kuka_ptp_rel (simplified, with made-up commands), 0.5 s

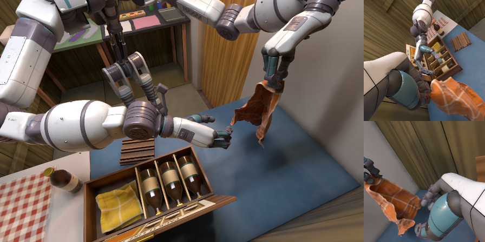R joints 64 54 -59 107 68 -29 71, 736 -95 271, 4 85 -52, 100 -6 -1, 45, tips 21 25 153, 30 91 155, 6 91 154. L joints 80 18 -32 73 82 -101 -70, 802 58 394, 23 -10 -97, 31 95 -2, 0, tips 19 -46 154, 31 -59 154, 6 -62 153. Torso joints 539. Base. Camera 898 -389 717, -47 40 -79, 70 71 -6

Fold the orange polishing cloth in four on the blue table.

R: PTP_REL {A1 1.79, A2 -0.22, A3 -1.49, A4 -0.71, A5 1.97, A6 0.31, A7 -1.50}
R: GRIP(44.9)
L: PTP_REL {A1 2.30, A2 -0.10, A3 -2.68, A4 -3.21, A5 3.38, A6 -2.34, A7 -8.06}
